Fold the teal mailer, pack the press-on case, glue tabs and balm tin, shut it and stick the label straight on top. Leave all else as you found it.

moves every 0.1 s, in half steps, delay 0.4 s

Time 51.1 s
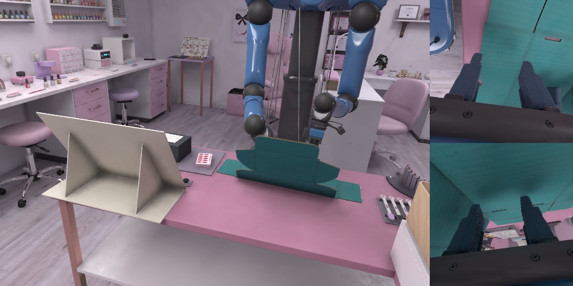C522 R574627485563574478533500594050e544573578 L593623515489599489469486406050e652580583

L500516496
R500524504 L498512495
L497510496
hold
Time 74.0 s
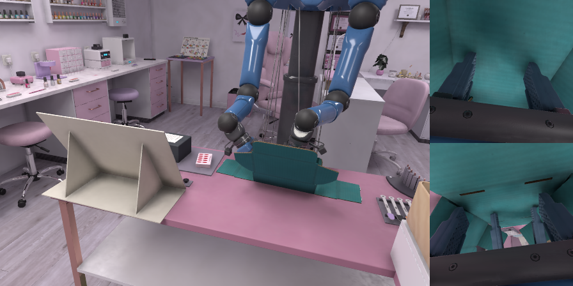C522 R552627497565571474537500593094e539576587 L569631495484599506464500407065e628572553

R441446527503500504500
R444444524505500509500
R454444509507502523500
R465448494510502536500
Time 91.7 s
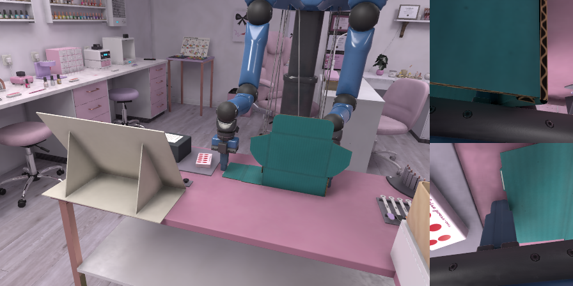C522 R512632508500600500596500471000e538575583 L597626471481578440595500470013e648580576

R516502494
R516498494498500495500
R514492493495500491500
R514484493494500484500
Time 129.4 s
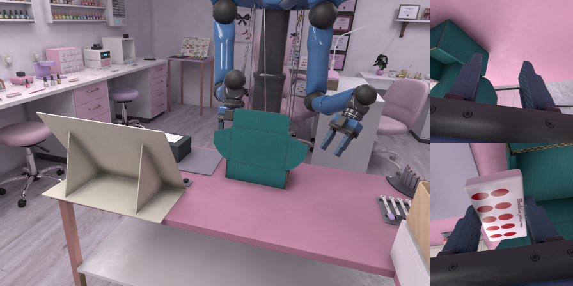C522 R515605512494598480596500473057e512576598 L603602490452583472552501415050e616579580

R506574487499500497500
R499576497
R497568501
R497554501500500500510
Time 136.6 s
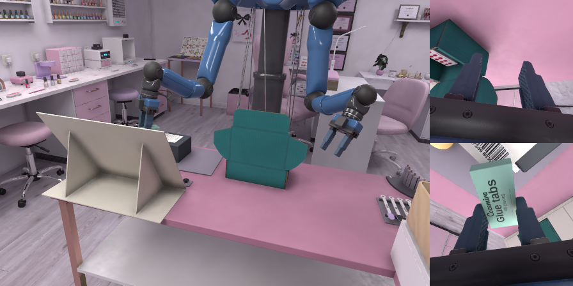C522 R435602528484598487561500421038e487572596 L603602490452583472552501415050e616579580

R613512481499430497500
R613508485499428497500
R615504491501428498500
R615502491500430500500
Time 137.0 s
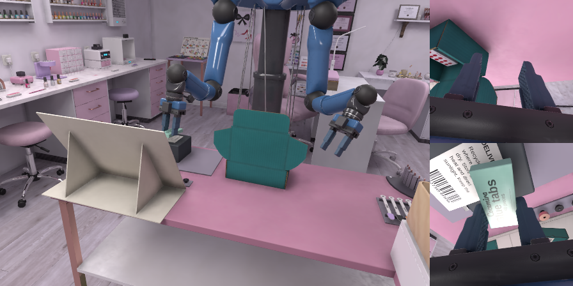C522 R457603524488598483584501445038e497576600 L604602490452583472552501415050e616579580

R613502485500430500500
R610500477501428498500
R607500471501428498500
R605500466499430497500
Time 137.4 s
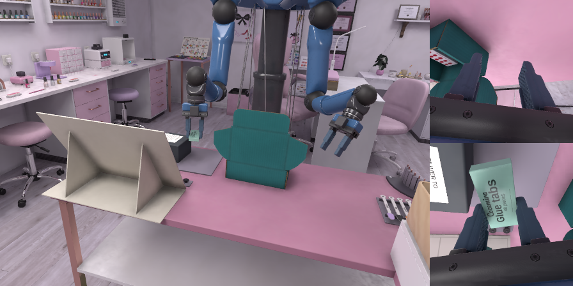C522 R485605520500598480600500502038e503577603 L604602490452583472552501415050e616579580

R606500464499430497500
R605500466500432500500
R605500466500436500500
R602500467499444497500
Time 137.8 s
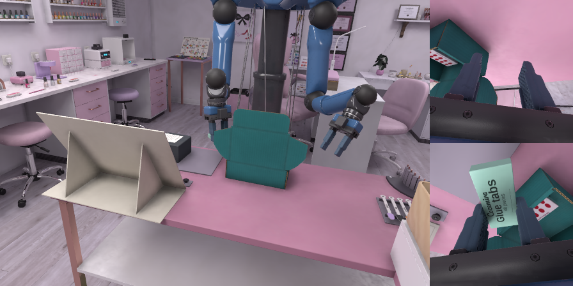C522 R509605515511598483584500554038e507577600 L604602490452583472552501415050e616579580

R600504468498462499500
R594508469500478500500
R586512472500488500500
R575522478498494499500
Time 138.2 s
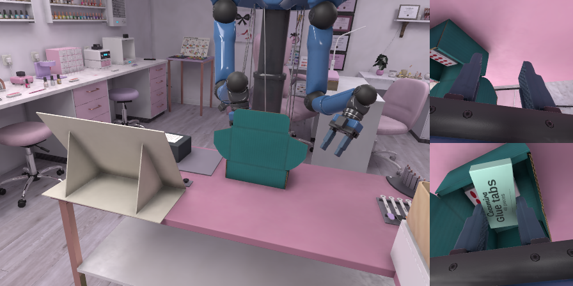C522 R532605507518598491548500588038e513573589 L604602490452583472552501415050e616579580

R553542486498498499500
R528560491
R512570494
R501572498
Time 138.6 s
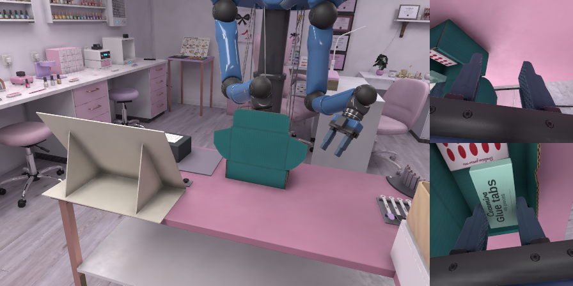C522 R552607500519598494533500595038e521568580 L604602490452583472552501415050e616579580

R497564501
R497550501500500500510
R498528499500500500508
R498508499
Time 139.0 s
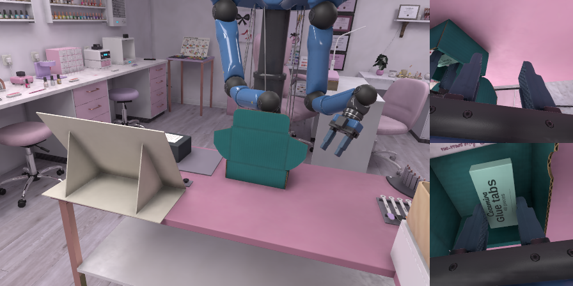C522 R559621499519598494532500595038e524566578 L604602490452583472552501415050e616579580

hold
hold
hold
hold
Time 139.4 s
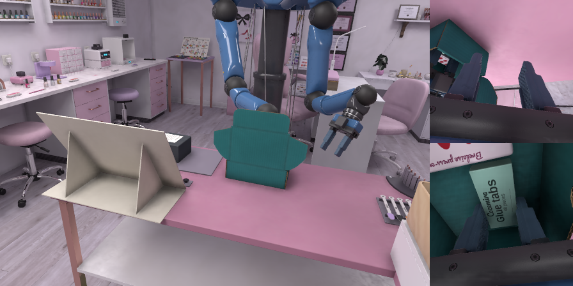C522 R558630498519598494532499595045e524566578 L604602490452583472552501415050e616579580

hold
hold
hold
R500462500
R500422500498500499500
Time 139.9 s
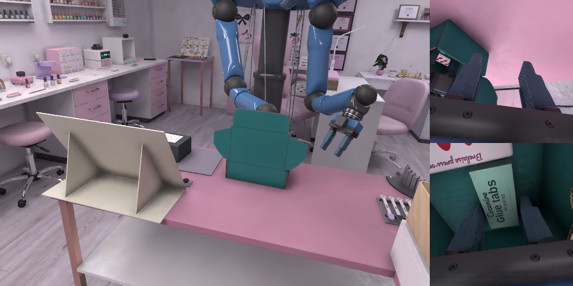C522 R558630499519598494532500595046e524566578 L604602490452583472552501415050e616579580

R491408505
R479414512500502500525
R452432526501508498500
R424454539501512498500
R403474549501516498500
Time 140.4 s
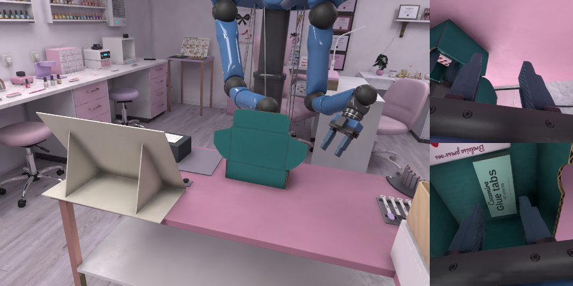C522 R558622498520598493532500595046e523566579 L604602490452583472552501415050e616579580

R391486557501522498500
R385494560501528498500
R388498560498534499500
R388500560498538499500
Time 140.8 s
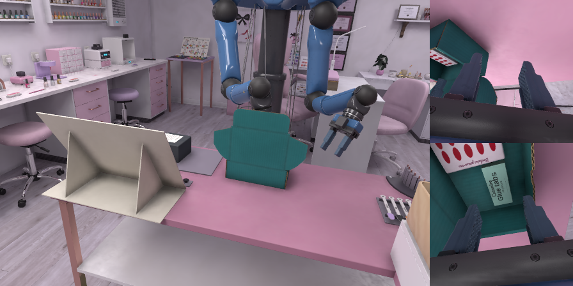C522 R548607504520598492537500593063e519570584 L604602490452583472552502415050e616579580

R386500559499538497500
R386502559499538497500
R385502560498538499500
R385500560498538499500
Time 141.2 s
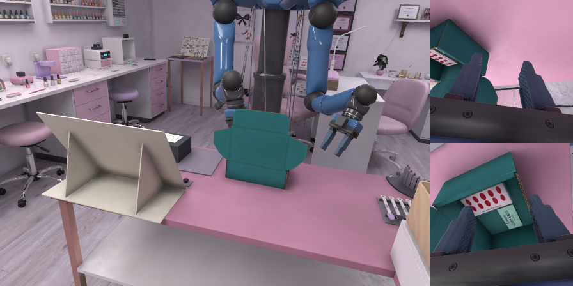C522 R524605516520597487555500583071e510576599 L603602490452583472552501415050e616579580

R386500559498538499500
R386500559498540499500
R388502560500538500500
R388502558499536502500
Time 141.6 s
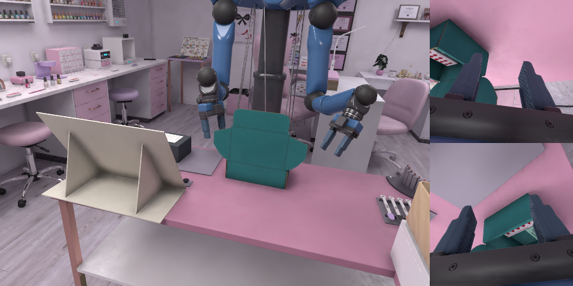C522 R499605529517596480577500564071e507579613 L604602490452583472552501415050e616579580

R389502556497532501500
R394504556497524501500
R397508553499516502500
R403510551502510501500
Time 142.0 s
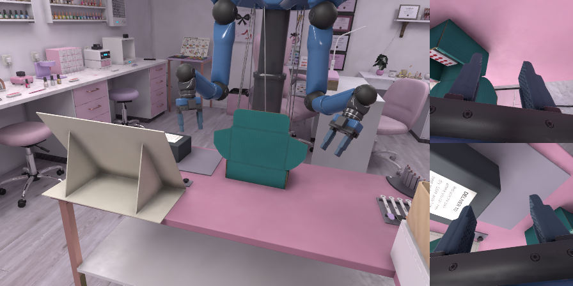C522 R475605542512596474592499540071e506580620 L604602490452583472552501415050e616579580

R411508547
R444506529501502503500
R480502510
hold
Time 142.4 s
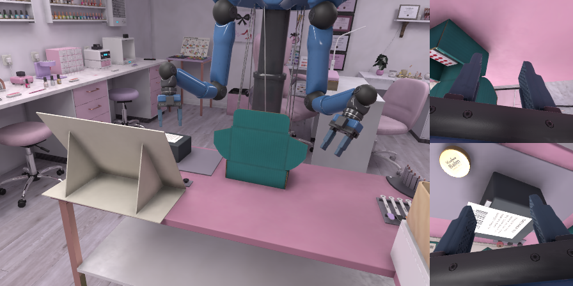C522 R452606554507595471598500522071e504580620 L604602490452583472552501415050e616579580

hold
hold
hold
R492534489
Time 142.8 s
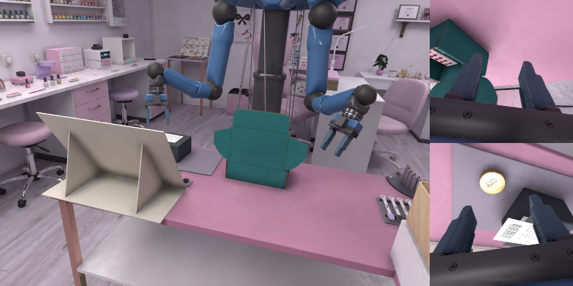C522 R439607560506596471598500520071e499579618 L603602490452583472552501415050e616579580

R483566479
R487572481
R493564488500500500500
R496560494
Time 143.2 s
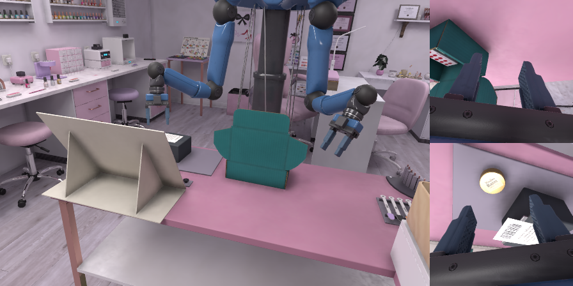C522 R440607560505596471598500520071e499579618 L604602490452583472552501415050e616579580

R498552499
R500530500
hold
R502500501
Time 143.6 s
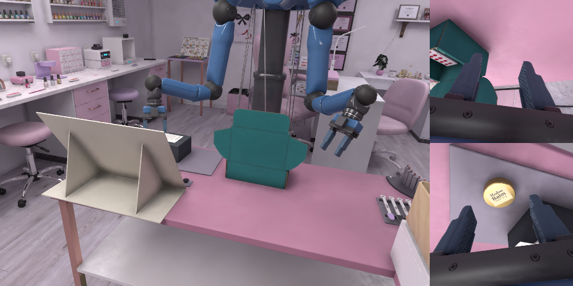C522 R437622557506596472598500520071e499579617 L603602490452583472552501415050e616579580

R502500501500500500468
hold
hold
hold
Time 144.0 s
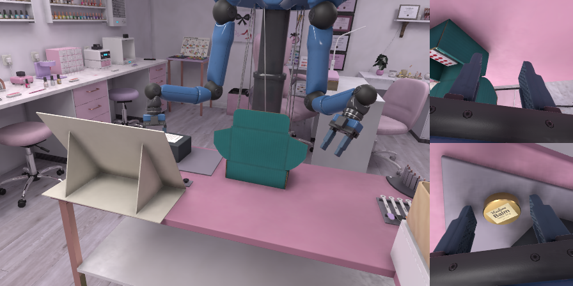C522 R437629556506596471598500520071e499579618 L604602490452583472552501415050e616579580

hold
hold
hold
hold
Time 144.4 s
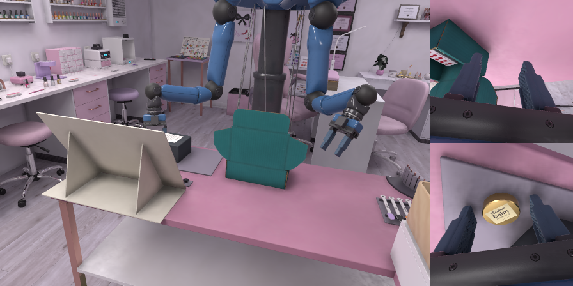C522 R437629557506596471598500520069e499579618 L604602490452583472552501415050e616579580

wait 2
R497476507
R494450513
R494434513
R498428510
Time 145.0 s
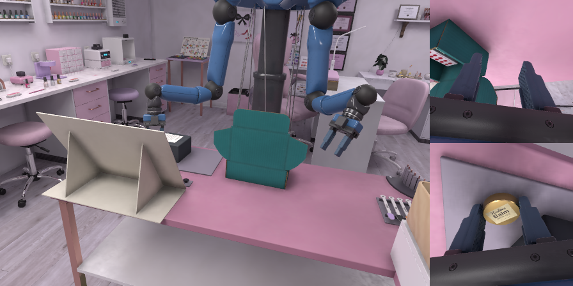C522 R437629557506596471598500520046e499579618 L604602490452583472552501415050e616579580

R509426500500502500500
R525432485
R550450464501502498500
R577470446501506498500
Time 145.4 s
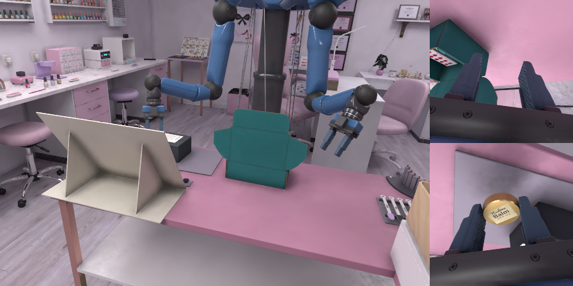C522 R436620559505596471598500520046e499579618 L604602490452583472552501415050e616579580

R595486435500508500500
R604494430498510499500
R610502431498514499500
R612504432498518499500
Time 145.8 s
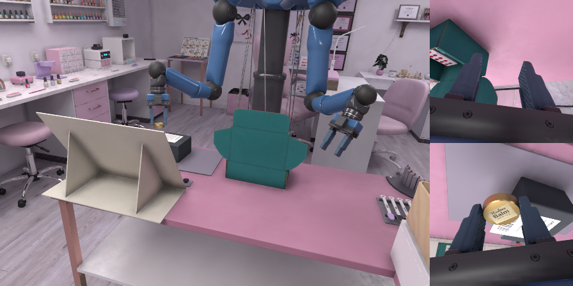C522 R444605554505596472598500517046e498579616 L603602490452583472552501415050e616579580

R611504433499520497500
R611504433499520497500
R614502432498518499500
R614502437498518499500
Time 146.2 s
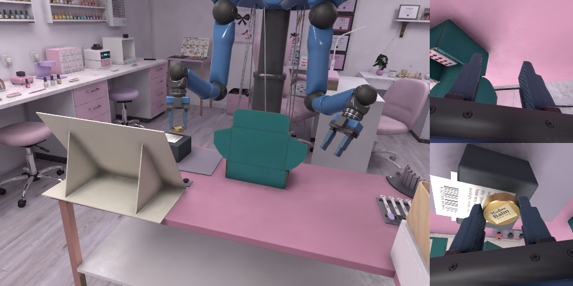C522 R467604538501596472600501508046e504580617 L604602490452583472552501415050e616579580

R617500440498520499500
R620500444499520497500
R620500448499520497500
R618500452500520500500
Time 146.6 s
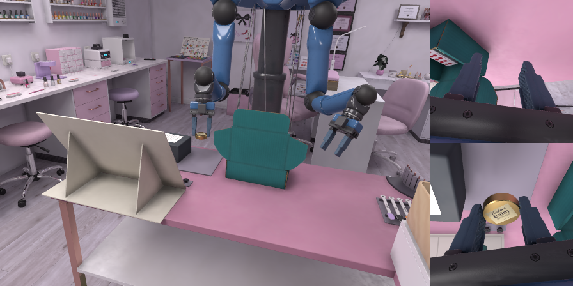C522 R492605524497596471600501493046e507579614 L603602490452583472552501415050e616579580

R614500450500516500500
R606502449499514497500
R590504441499510497500
R577508435
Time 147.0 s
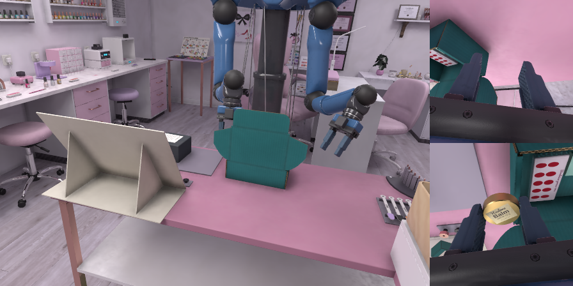C522 R517605512493596472597500477046e511578604 L604602490452583472552501415050e616579580

R564514435500502500500
R552522441
R538540458
R521558475
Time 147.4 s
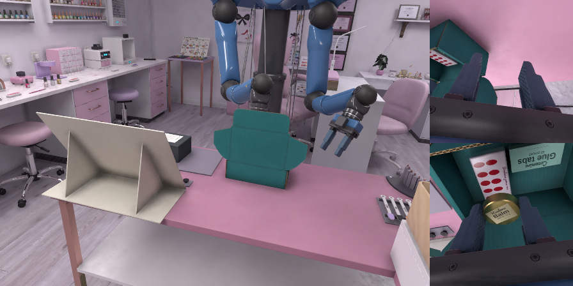C522 R539605500491596472595500468046e520573591 L604602490452583472552501415050e616579580

R508570488
R501572498
R497564501
R497552501498500499510
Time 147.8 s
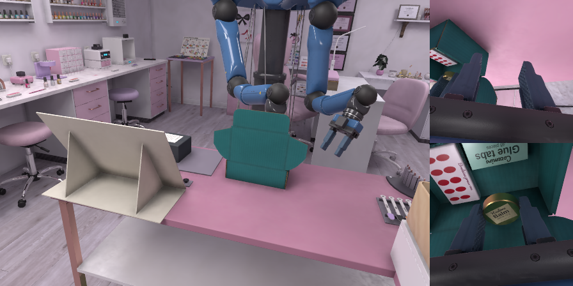C522 R550613489490596473595501467046e527566579 L604602490452583472552501415050e616579580

R498528499498500499509
hold
R500500500
hold
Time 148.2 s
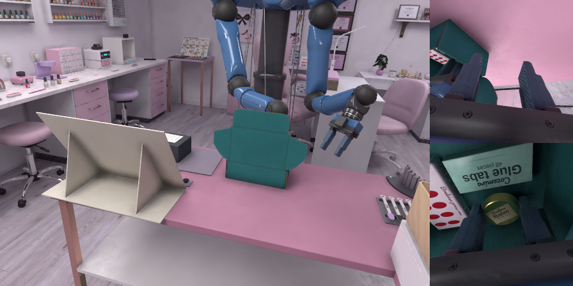C522 R550627488490596472595500468046e527565579 L604602490452583472552501415050e616579580

hold
hold
hold
R500462500502500501500 L495492491517486519500
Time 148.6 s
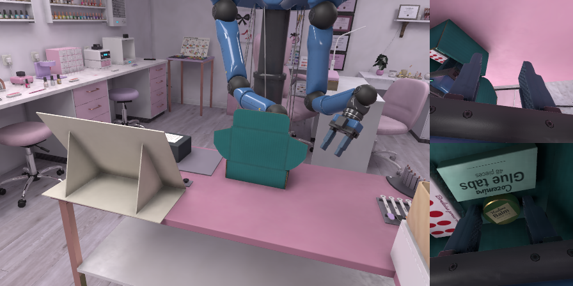C522 R550629488491596472595500468055e527565579 L604602490452583472552501415050e616579580

R499422502502500501490 L490486484536470537500
R493412506 L490484480542466542500
R482422514 L491484482541466544500
R460442528499500502500 L489482481541466544500
R439464544497500501500 L489482481542466542500
R424484557497500501500 L488482483540466541500
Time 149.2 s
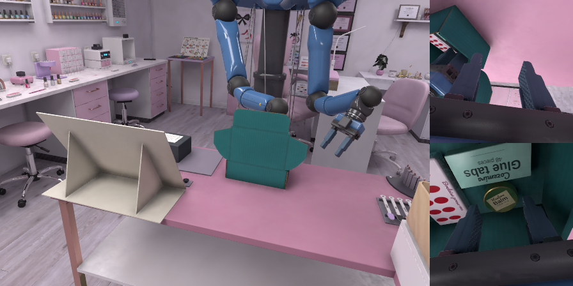C522 R550624488491596472595500468055e527566579 L603601489446580475558514420050e617578576

R417494563496500503500 L488482483542468542500
R417500563496500503500 L488478483545474541500
R424506557497500501500 L487476485550484539500
R440524542 L487474490553492538500
